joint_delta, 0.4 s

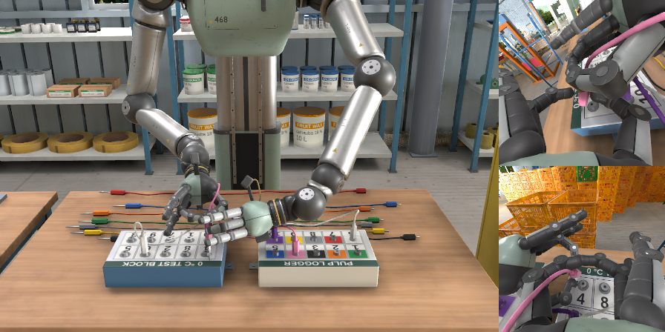R joints -1 18 -43 97 30 -15 103, 594 -73 146, 96 18 -23, 19 -98 1, 0, tips 0 -7 127, 23 78 145, 0 3 129, -23 78 145. L joints 56 20 -110 55 18 40 126, 588 -67 112, 13 -97 -23, -88 0 -48, 22, tips 0 21 129, 23 -101 131, 0 -19 131, -23 -102 129. Torso joints 881. Base. Camera 1563 67 671, -92 -3 -38, -3 100 -2

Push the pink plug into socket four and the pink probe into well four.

Rt500520484i500499500m500470471r500499500 L499501500500501501499489t500495500i500498498m500505500r500499499 B500500500
